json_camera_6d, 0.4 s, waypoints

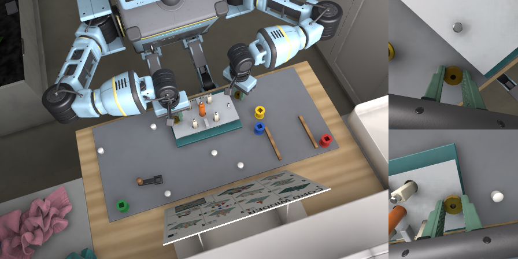R -66 -35 1151, 9 46 88, -95 30 -6, 27. L 162 -130 1223, 7 45 89, -73 -58 36, 27. Base. Camera 1062, -8 -45 -89
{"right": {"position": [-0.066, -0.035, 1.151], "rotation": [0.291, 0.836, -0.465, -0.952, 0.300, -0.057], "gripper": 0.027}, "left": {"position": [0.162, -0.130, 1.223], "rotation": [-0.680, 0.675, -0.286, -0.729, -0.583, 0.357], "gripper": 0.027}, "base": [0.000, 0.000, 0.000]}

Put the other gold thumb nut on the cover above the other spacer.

{"right": {"position": [-0.066, -0.036, 1.152], "rotation": [0.291, 0.837, -0.462, -0.951, 0.304, -0.050], "gripper": 0.000}, "left": {"position": [0.157, -0.142, 1.190], "rotation": [-0.675, 0.678, -0.289, -0.734, -0.580, 0.354], "gripper": 0.000}, "base": [0.000, 0.000, 0.000]}
